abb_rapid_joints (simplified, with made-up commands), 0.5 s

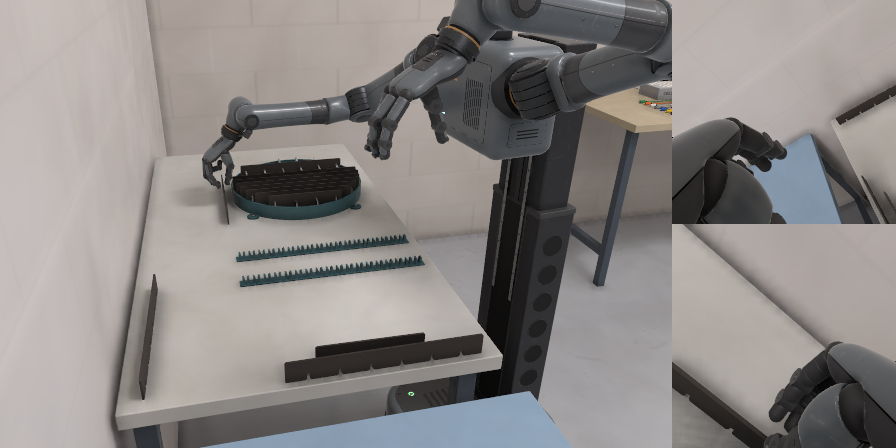R joints 26 48 -16 73 47 -63 9, 641 -466 77, -13 1 -99, 99 -6 -14, 10, tips 17 34 123, 25 60 125, 6 60 125, -13 40 66. L joints 69 126 -57 106 -68 63 -171, 469 415 454, 0 1 -100, -100 -9 -1, 96, tips 17 13 122, 29 -106 123, 6 -107 125, -18 -107 121. Torso joints 752. Base. Camera 850 1177 725, -29 -85 -44, -94 33 0
T_ROB_R: MoveAbsJ [26.1,48.2,-15.6,72.7,47.1,-63.1,9.3], v10, fine, tool0;
T_ROB_R: g_MoveTo 10.1;
T_ROB_R: Set_thumb [16.7,33.6,123.1];
T_ROB_R: Set_index [24.7,60.2,124.8];
T_ROB_R: Set_middle [5.6,60.3,124.5];
T_ROB_R: Set_ring [-13.1,40.1,66.2];
T_ROB_L: MoveAbsJ [69.0,125.7,-56.7,105.9,-68.5,63.5,-170.7], v10, fine, tool0;
T_ROB_L: g_MoveTo 96.0;
T_ROB_L: Set_thumb [16.9,12.6,122.0];
T_ROB_L: Set_index [29.1,-106.0,123.5];
T_ROB_L: Set_middle [5.6,-106.9,124.6];
T_ROB_L: Set_ring [-18.0,-107.0,121.0];
Set_torso [752.2];
Set_base [0.0,0.0,0.0];

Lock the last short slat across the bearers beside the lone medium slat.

T_ROB_R: MoveAbsJ [25.7,46.9,-16.3,69.9,46.8,-60.3,8.0], v50, fine, tool0;
T_ROB_R: g_MoveTo 10.3;
T_ROB_R: Set_thumb [16.8,33.4,123.2];
T_ROB_R: Set_index [24.3,60.2,124.8];
T_ROB_R: Set_middle [5.6,59.6,124.5];
T_ROB_R: Set_ring [-13.2,40.1,66.3];
